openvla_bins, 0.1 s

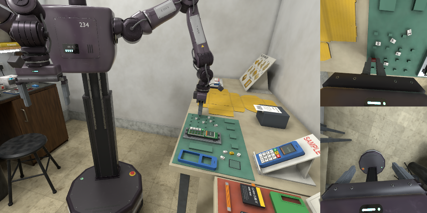R -374 -16 566, -2 92 40, -99 4 -15, 110. L 220 30 935, -2 92 40, -28 38 -88, 13. Base. Camera 1276, 2 -92 -40

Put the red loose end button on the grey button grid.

128 128 128 128 128 128 255 127 126 122 128 128 128 24 128 128 128
